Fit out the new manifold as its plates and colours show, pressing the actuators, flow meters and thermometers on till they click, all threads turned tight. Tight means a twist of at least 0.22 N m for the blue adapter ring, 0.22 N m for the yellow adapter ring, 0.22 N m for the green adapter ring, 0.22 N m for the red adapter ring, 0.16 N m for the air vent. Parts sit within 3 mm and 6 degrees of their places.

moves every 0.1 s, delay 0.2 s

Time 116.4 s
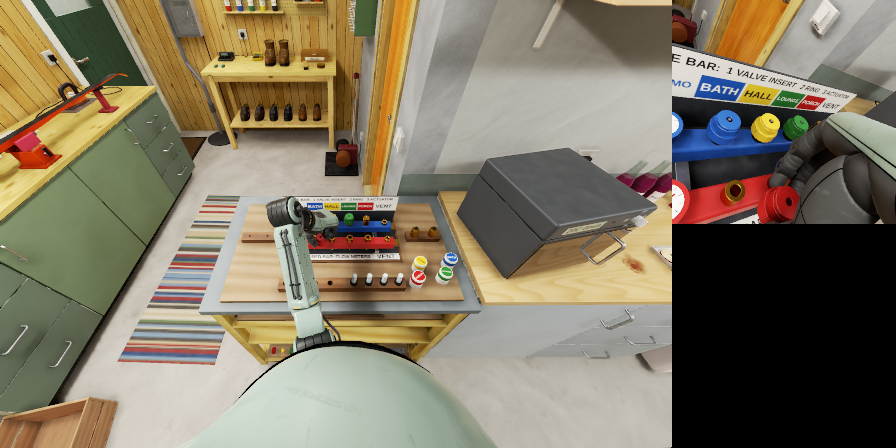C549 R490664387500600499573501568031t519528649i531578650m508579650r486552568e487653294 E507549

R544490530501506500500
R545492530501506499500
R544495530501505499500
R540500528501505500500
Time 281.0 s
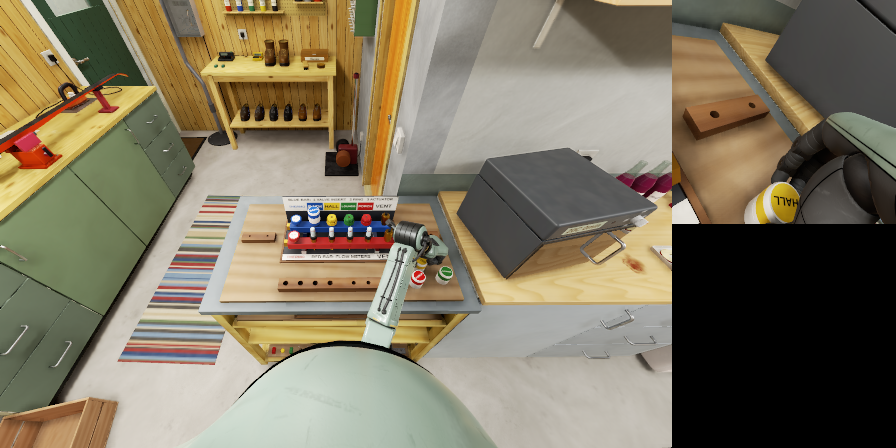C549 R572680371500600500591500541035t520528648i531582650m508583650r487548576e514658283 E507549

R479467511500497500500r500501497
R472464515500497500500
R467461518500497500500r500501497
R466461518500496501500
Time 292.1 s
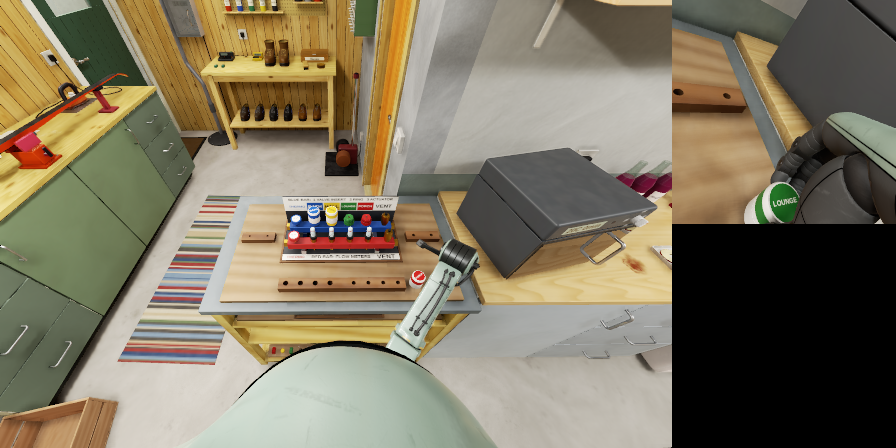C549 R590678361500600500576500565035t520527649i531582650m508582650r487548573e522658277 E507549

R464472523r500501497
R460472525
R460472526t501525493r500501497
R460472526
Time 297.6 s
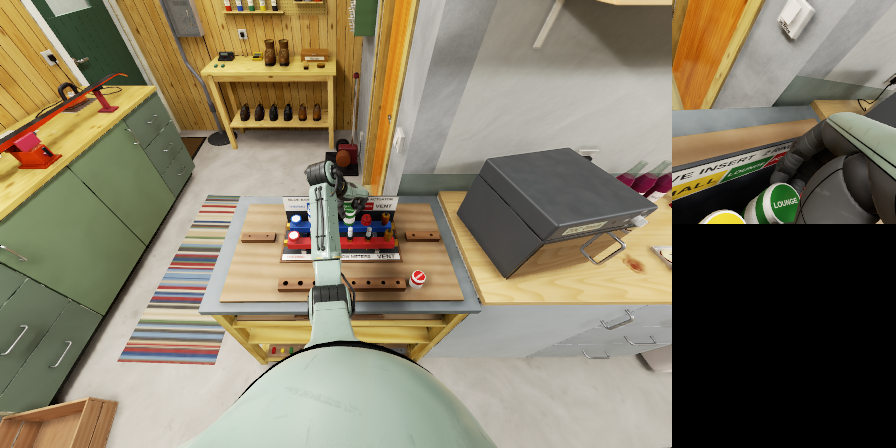C549 R510660412500600500581500558036t518526649i531581650m508582650r487551568e494641314 E507549

R499499500i500501500m500501500
R499496500t500500499i500501500
R500490500t500496500i500505500m500504500
R501485498t501494500i499508500m500508499r500498505
R509486491t501493500i499510500m500510499r500497508
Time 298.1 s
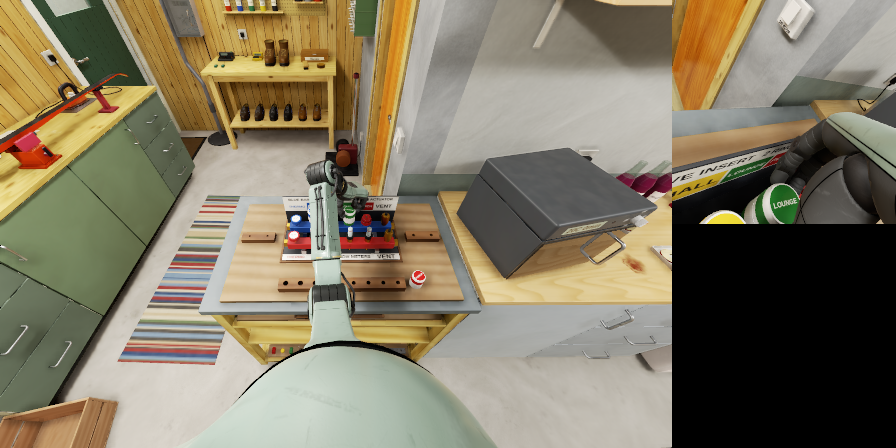C549 R510659412500600500581500558040t518525648i532583650m508584650r487551568e493640315 E507549

R517489484t501496500i499506500m500506500r500497508
R526495476500499500500r500499506
R532500470500498500500r500500504
R535503465t500501500
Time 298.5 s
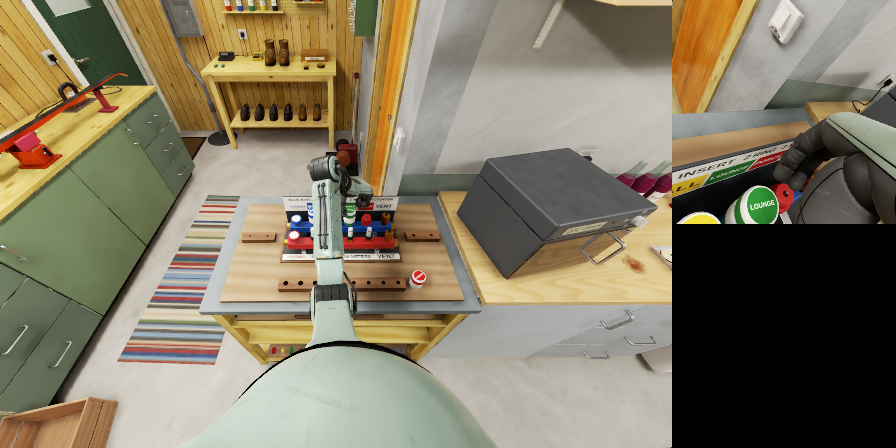C549 R515653407500600500581500558057t519518648i531593650m508594650r487548576e497642312 E507549

R536503464500499500500
R536503465499498500500
R536504465
R536509466499499500500
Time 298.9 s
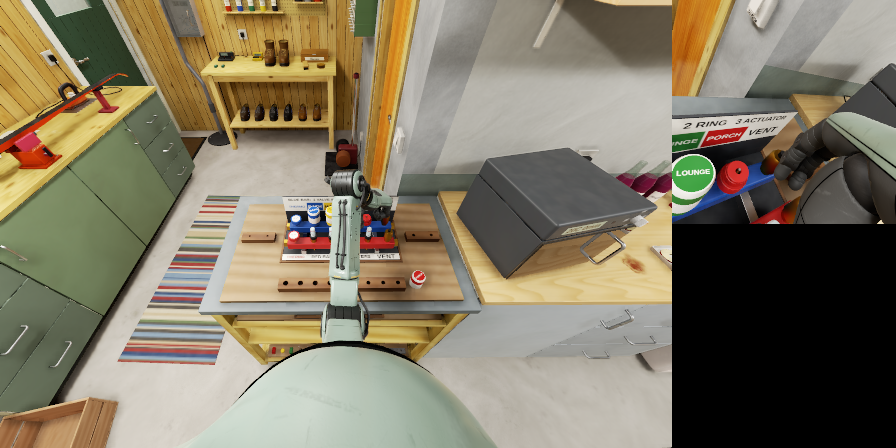C549 R531654392500600501580500560056t519518648i530593650m508594650r487548579e504650301 E507549

R535515466500499500500
R533520467500499500500
R532523469
R532525470499499499500
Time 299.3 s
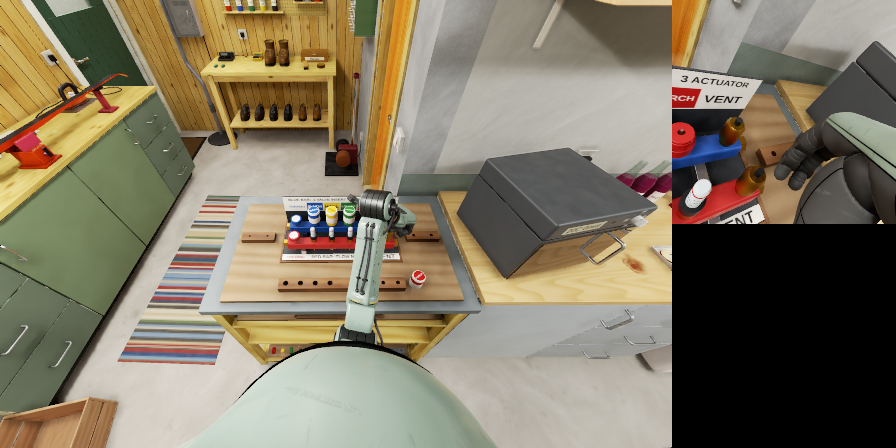C549 R546659377500600500578500562056t519519648i530593650m508594650r487548579e509656287 E507549

R531524470500498499500
R528522472
R524519476500499500500
R518514483
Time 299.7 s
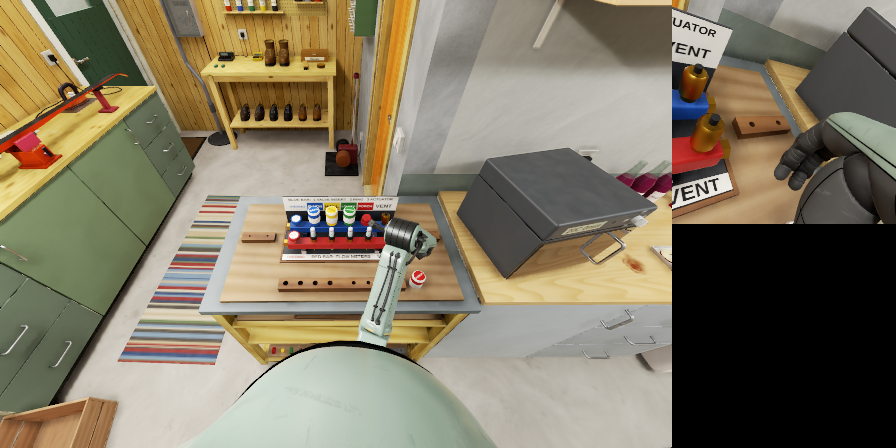C549 R560670363500600500577500564056t519519648i530593650m508594650r487548579e511661274 E507549

R512510488
R506505494
hold
hold
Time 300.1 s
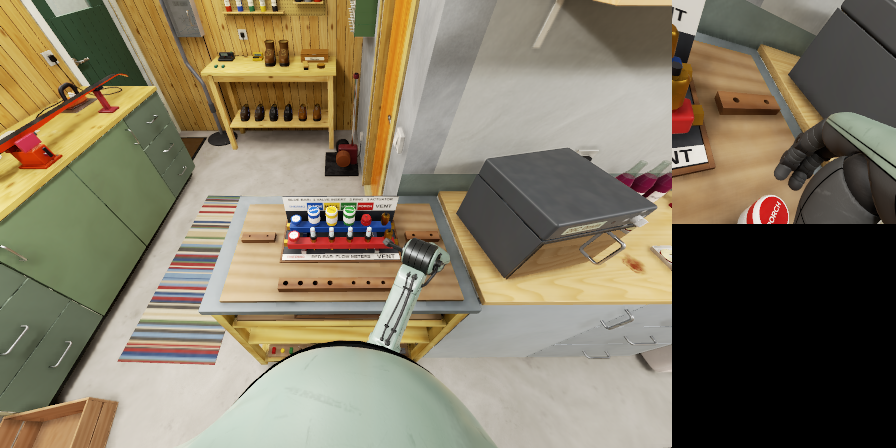C549 R567675356500600500576500565056t519519648i530593650m508594650r487548579e511662269 E507549

hold
hold
hold
R500500501
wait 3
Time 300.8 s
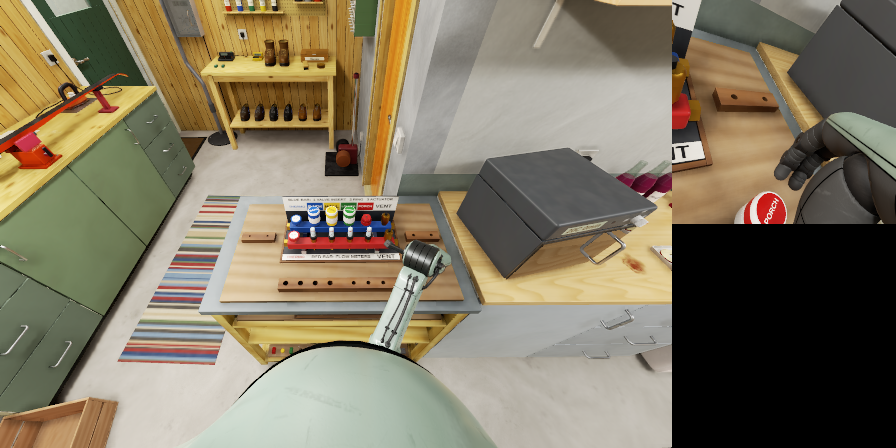C549 R567675357500600500576500565056t519519648i530593650m508594650r487548579e511662269 E507549

R500505500t500503500i500496500m500496500
R499510500t500505500i500495500m500495500
R499513499i500495500m500495500
R500513499t500504500i500494500m500495500
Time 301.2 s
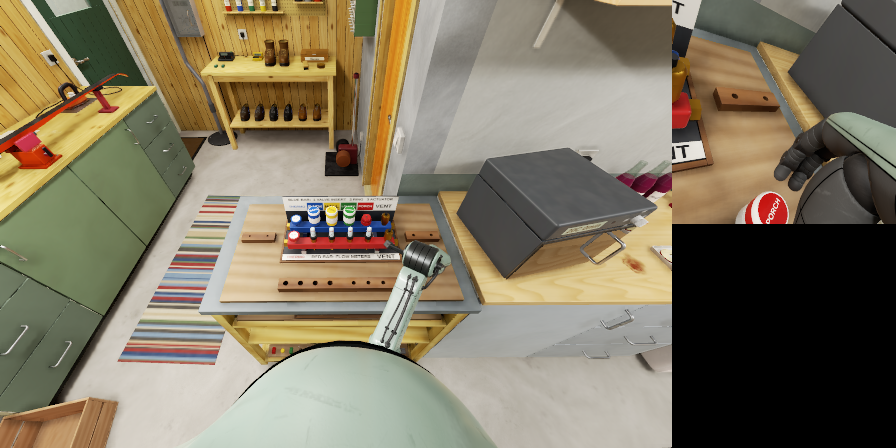C549 R567678357500600500576500564050t519521648i530590650m508591650r487548579e510662268 E507549

R500510500t500503500i500494500m500495500
R500507500t500503500i500494500m500495500
R500504500t500503500i500494500m500495500
Rt500499500i500499500m500495500
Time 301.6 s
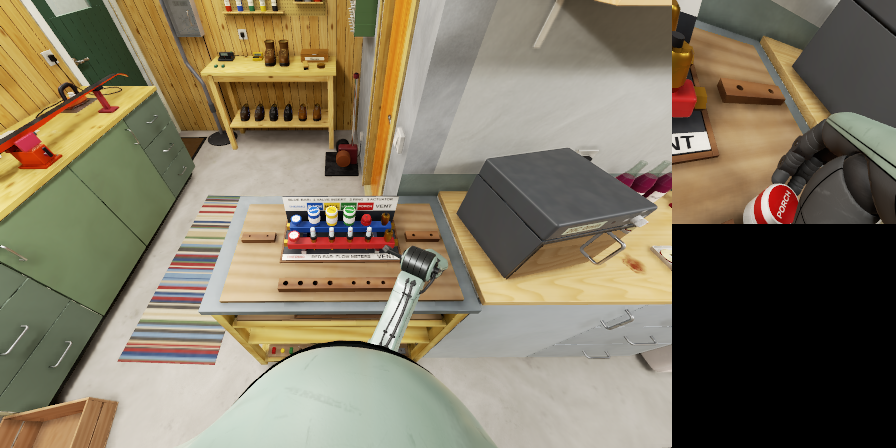C549 R567682357500600500576500565040t519525648i530583650m508584650r487548579e509663266 E507549

Rt500504499i500497499m500498499
Rt501515498i499493498m500495498r500501498
Rt502524495i499489497m500492497r500500496
R500499500t502518497i499492498m500493498
R500494500t502519496i499490498m499492497r500500497
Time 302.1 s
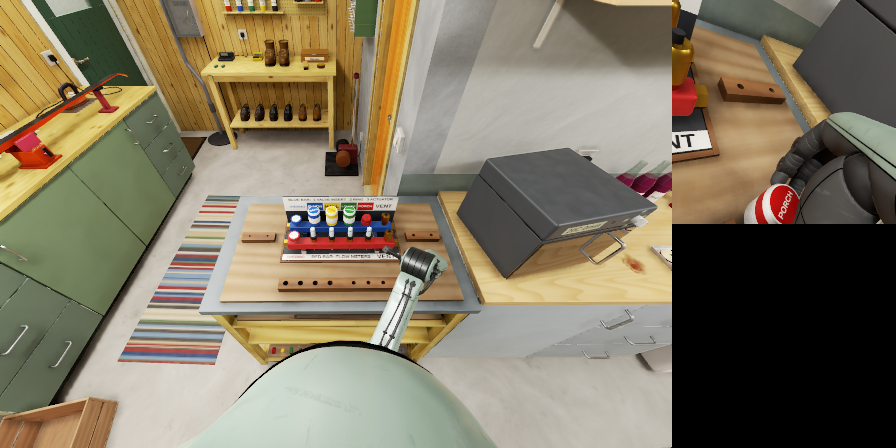C549 R567682356500600500576500565036t519526648i531581650m508582650r487549578e509663266 E507549

R499488501r500500497
R495480507r500500497
R490473514m500492497r500501497
R484468523t502522495i498489497m500491497r500501497
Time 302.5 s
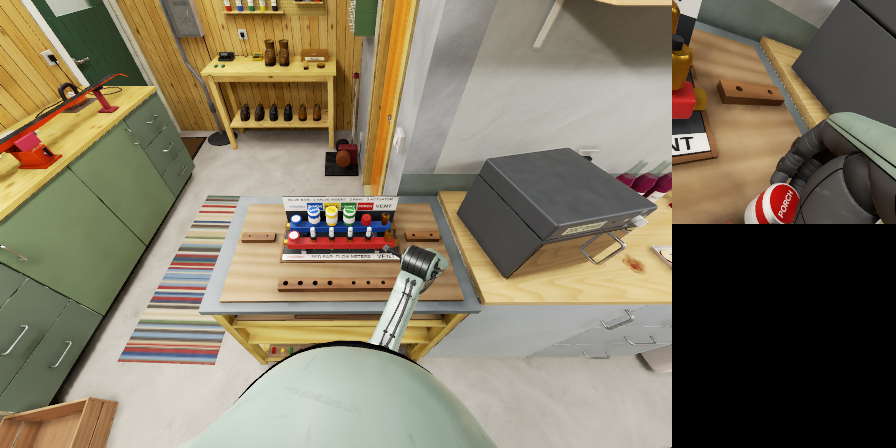C549 R567679357500600500576500564036t520527648i531581650m508582649r487549574e510662269 E507549

R478467530t502524493i498487496m500490496r500501497
R475466534r500501497
R475465535t502524494
R475465535r500501498
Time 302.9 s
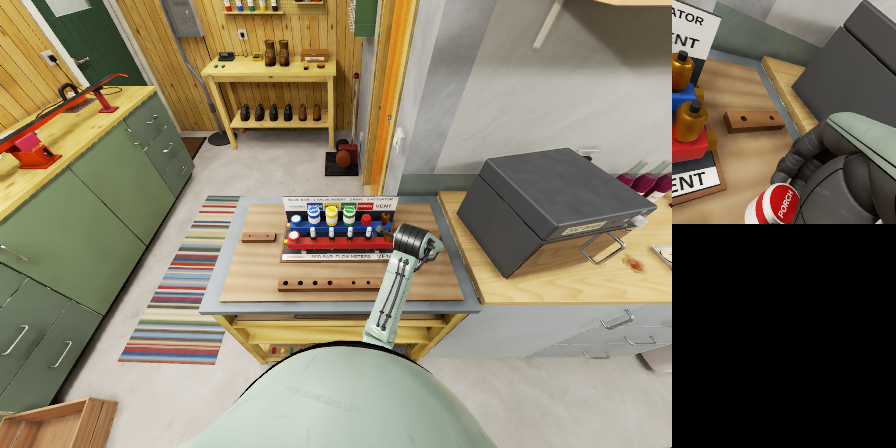C549 R559665368500600500577500564035t520527648i530581650m508582649r487550570e512658283 E507549

R474467535
R472475538
R471485541
R469496543
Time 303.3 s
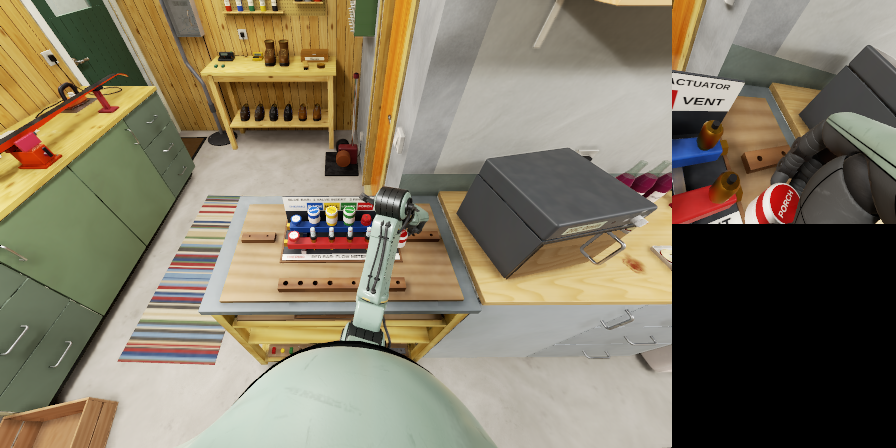C549 R547651383500600500577500564035t520527648i530581650m508581649r487551567e511649301 E507549

R469505542
R472511538
R476512533
R482510525
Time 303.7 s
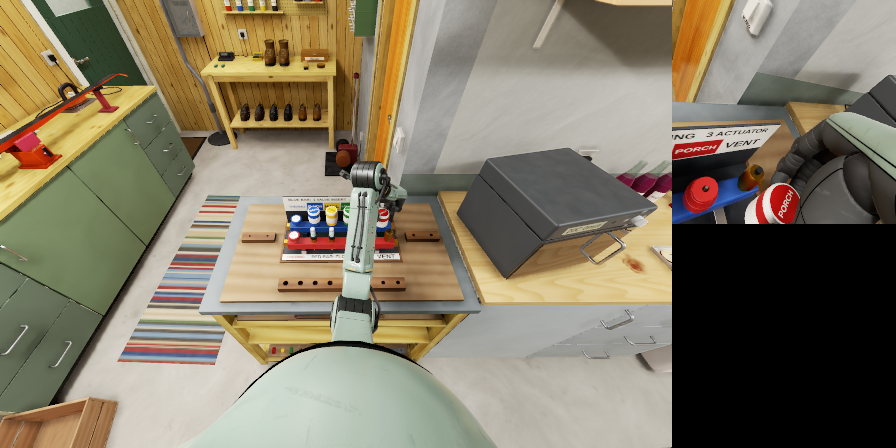C549 R534650402500600499577500564035t520527648i530581650m508581649r487551567e505642311 E507549

R488507517
R494503508
hold
hold
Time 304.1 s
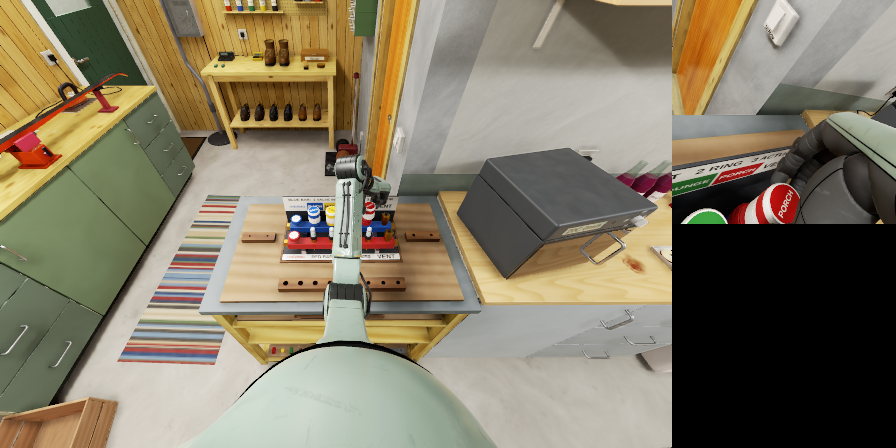C549 R527654412500600499576500564035t520527648i530581650m508581649r487551567e502639315 E507549

hold
hold
hold
hold
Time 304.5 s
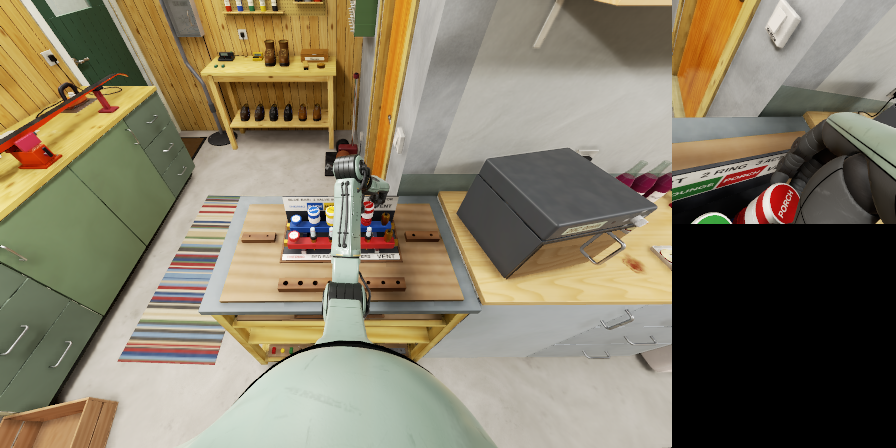C549 R527654412500600500576500565035t520527648i530581650m508581649r487551567e502640315 E507549

hold
R500503500
R500506500
R500508500
R500508500
R500508500
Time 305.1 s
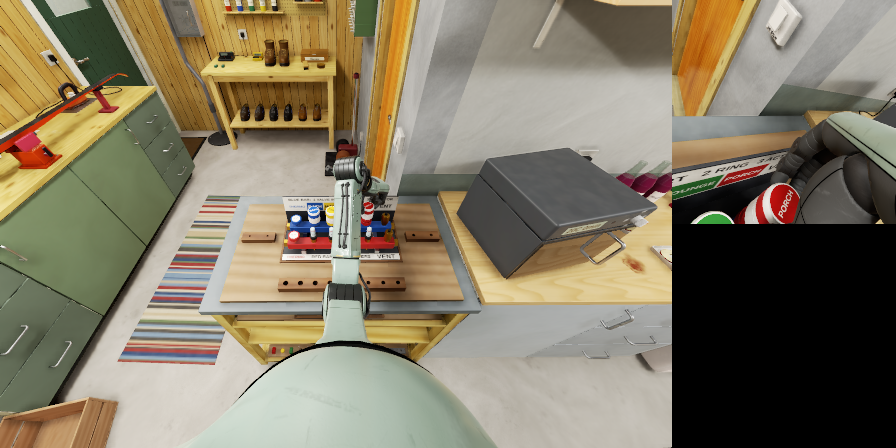C549 R527656412500600500576500564035t520527648i530581650m508581649r487551567e502640314 E507549

R500507500
hold
R500501500t501524494m500491497r500501500
hold
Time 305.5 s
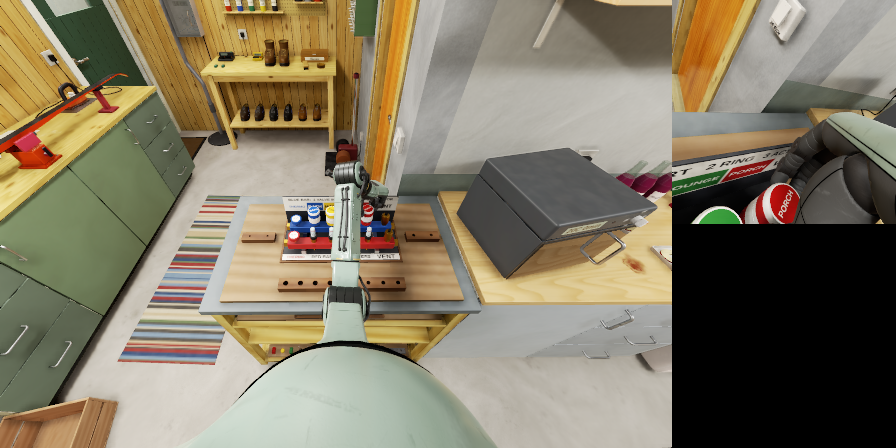C549 R527659412500600500576500565035t520527648i530581650m508581649r487551567e502641313 E507549

hold
R500500500500501500500t503535489i498482495m500485495
R500502500500502500500t504541485i498479493m499482493
R500504500500503500500t504543484i497477492m499480492
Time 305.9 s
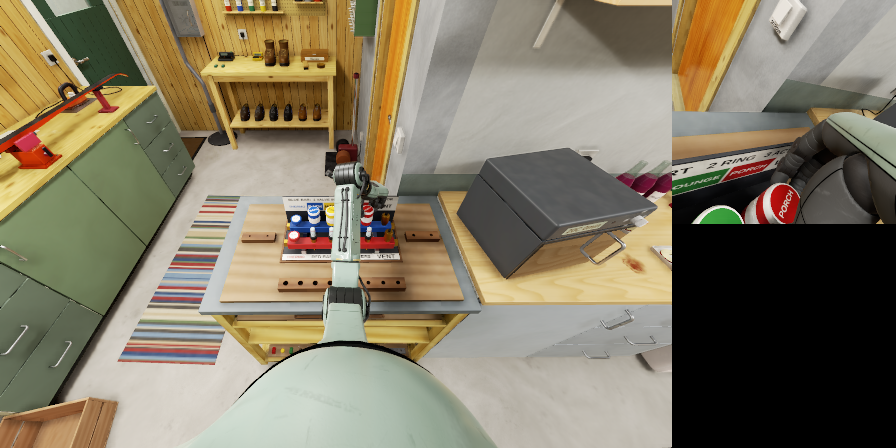C549 R527659412500600500577500564035t519527648i531581650m508582649r487552567e502641313 E507549

R500505500499503500500m499479492
R500508500499503500500
R500513500499502500500
R500517500498502500500
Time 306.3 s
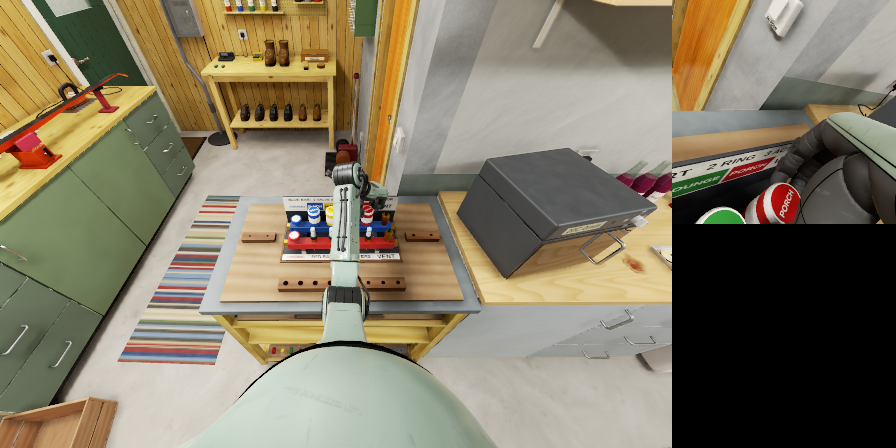C549 R527660413500600500579500561034t518528648i531580650m508582649r487552567e502641314 E507549

R501519500497503500500
R501520500
hold
hold
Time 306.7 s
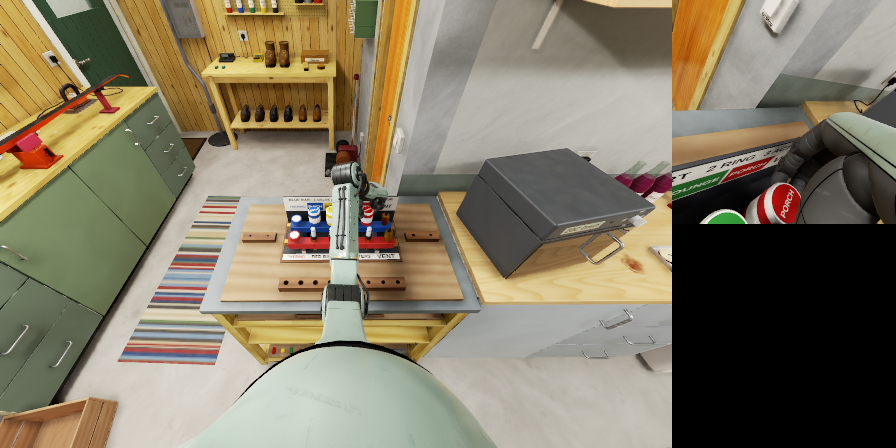C549 R527661414500600500581500558034t517527648i531580649m508581649r487552567e502640316 E507549

R501513499
R500508499499500500500
R500503499500500500500
R501499499
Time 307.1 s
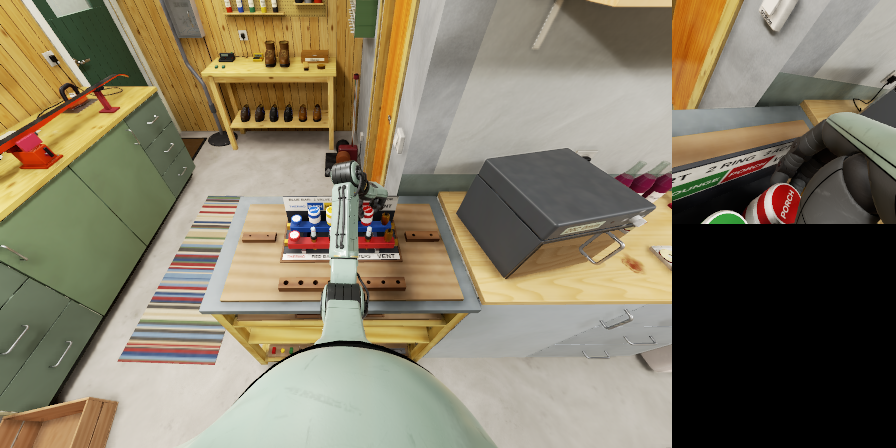C549 R527661413500600499581500558034t517527648i531580649m508581649r487552567e501640315 E507549

R501498499500500500500
hold
hold
R501499499t503523494i499488497m499489496
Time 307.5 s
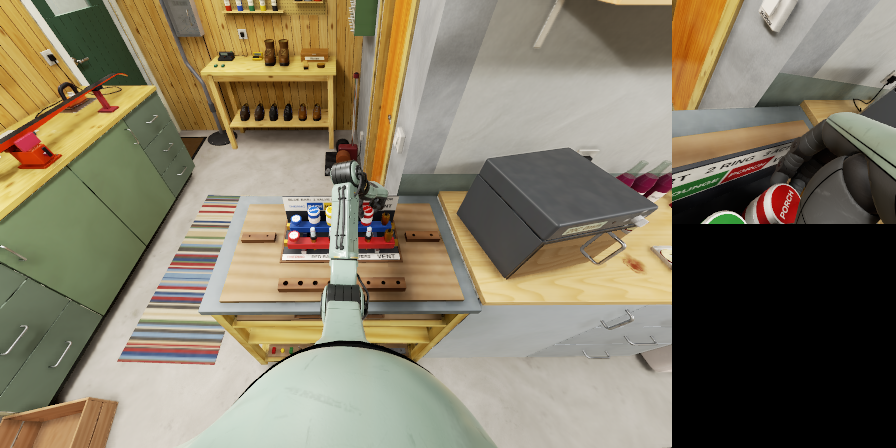C549 R527660412500600500581500558034t517527648i531580649m508581649r487552567e501641314 E507549

R501500500t499500500i500499500m500499500
Rt500499500i500501500m500501500
hold
R500499499t500501500i499501500m500501500
R500497499t500500499i499501500m500501500
R500490500t500497500i500505500m500505500r500500501
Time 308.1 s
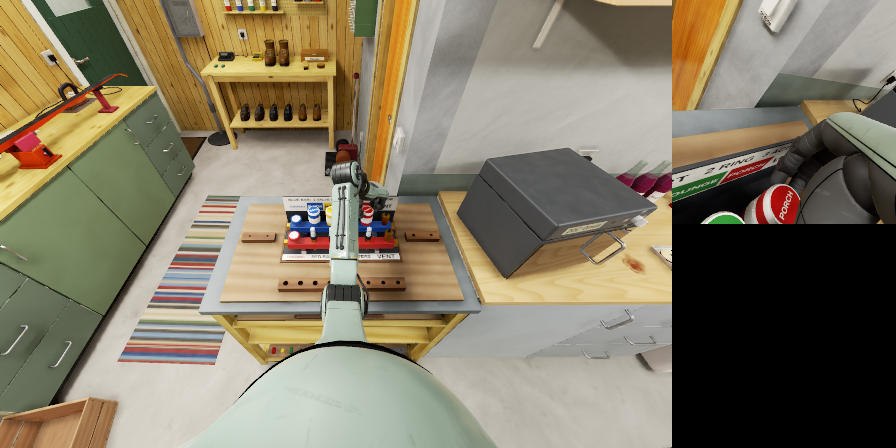C549 R527660412500600500581500558039t517524648i531581650m508583650r487552567e501640314 E507549

R500484499t501494500i500510500m500508500r500498505
R505482492500498500500t502492501i500513500m500510500r500497508
R512483484500497500500t502492500i500511500m500510500r500497508
R521484475501495500500t501493500i500509500m500509500r500499506
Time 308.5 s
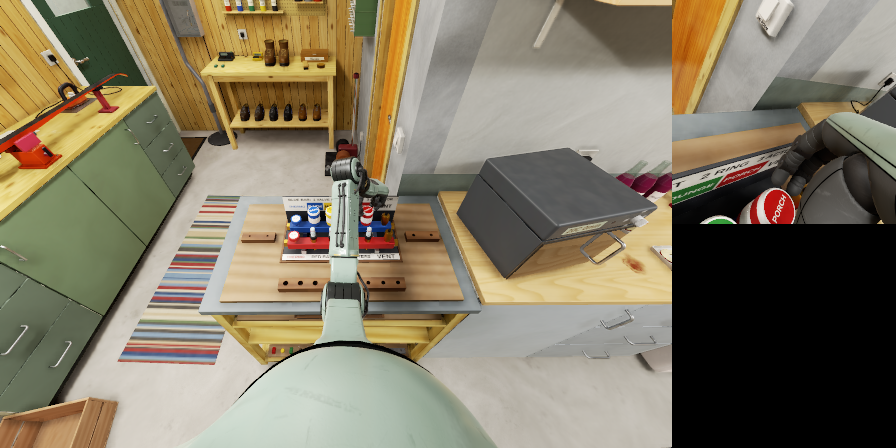C549 R527655412500600500581500559050t518520648i531590650m508590650r487550571e502640315 E507549

R528486467500493500500i500505500m500506500r500500504
R531486463500492500500
R531486462500492500500
R531486462500492500500r500500501
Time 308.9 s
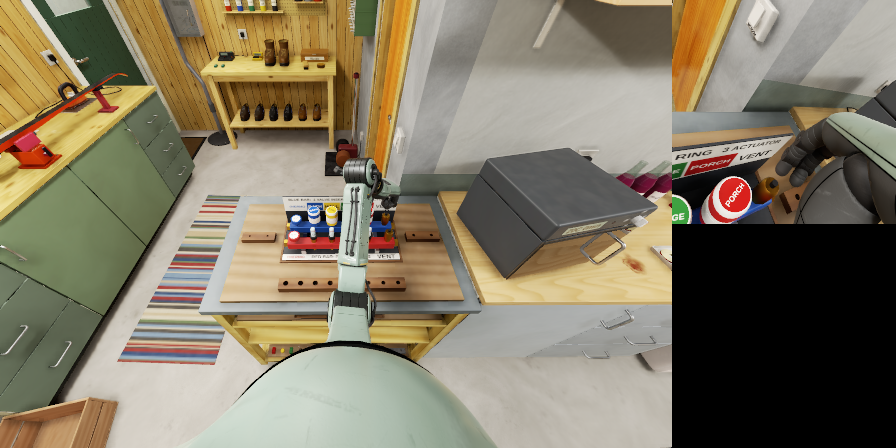C549 R537649400501600501576499566069t519512648i531600650m508600650r487548579e508645308 E507549

R532486462500492500500
R532486461500492499500
R532487462499492499500
R529488466499493500500
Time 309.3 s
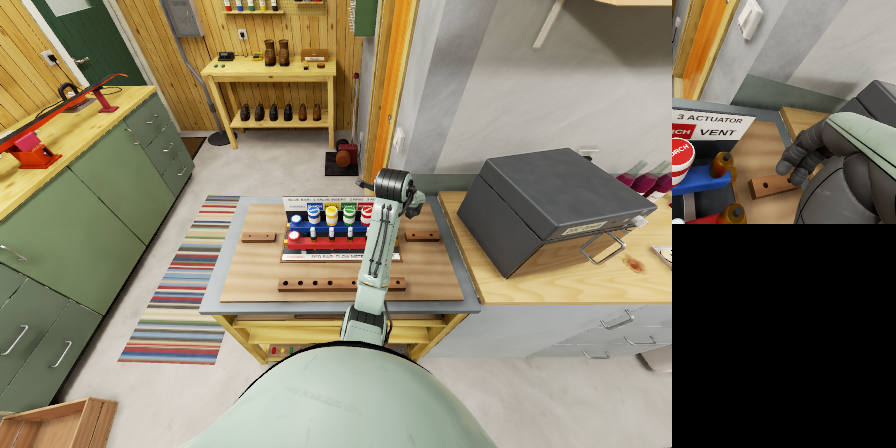C549 R551642383501600502567498574070t519512648i531600650m508600650r487549580e517649299 E507549

R525489471500494500500
R518492478500495500500
R512495485499497500500
R506497493
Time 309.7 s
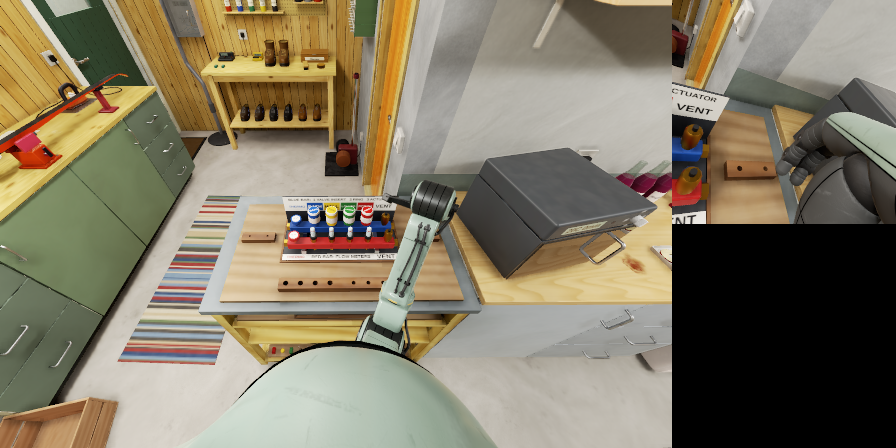C549 R563637369502600503558497581070t519512648i531600650m508600650r487549580e524650295 E507549

hold
hold
hold
hold
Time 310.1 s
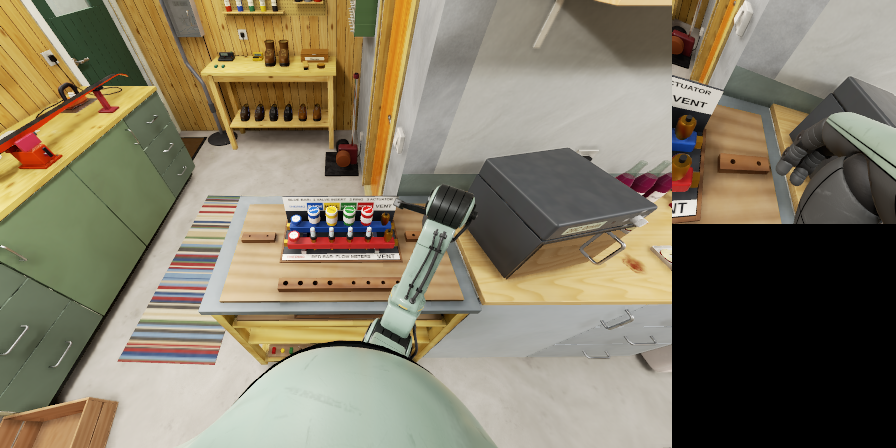C549 R565636366501600502557497582070t519512648i531600650m508600650r487549580e526650294 E507549

hold
hold
hold
hold
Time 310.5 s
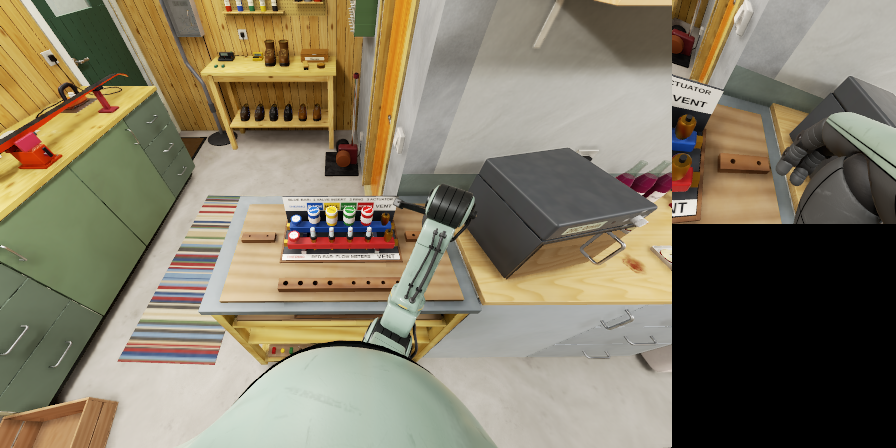C549 R565636366501600502557498582070t519512648i531600650m508600650r487549580e526650294 E507549

hold
hold
hold
hold
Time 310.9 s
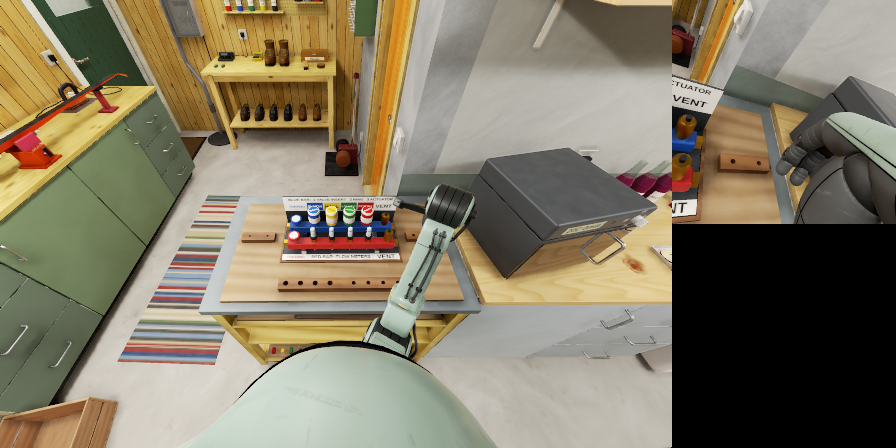C549 R565636366501600502557498582070t519512648i531600650m508600650r487549580e526650294 E507549

done
